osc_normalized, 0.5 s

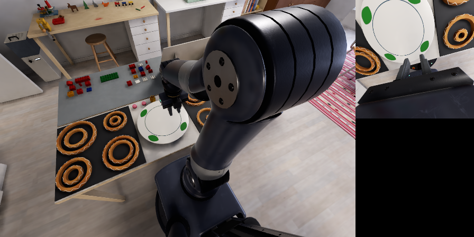R 352 -10 179, -1 -1 -100, 0 -100 1, 29. Base. Camera 4 125 694, 50 -22 -84, -40 -92 0

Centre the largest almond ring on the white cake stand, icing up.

[0.269, 0.659, -0.214, 0.000, 0.000, 0.000, 0.48, 0.000, 0.000, 0.000]
